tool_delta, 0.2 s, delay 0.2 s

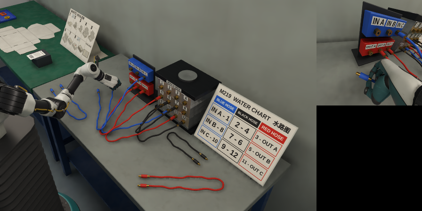R -263 1103 1519, 4 93 37, 99 0 -10, 0, tips 18 35 106, 19 56 107, 6 45 62, -10 41 56, -22 41 51. Base. Camera 2010, 1 64 77, 100 -1 0

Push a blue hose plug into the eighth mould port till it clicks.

R506527412497489509499t502515492i503486492m500500500r500502499l500500500 B500500500
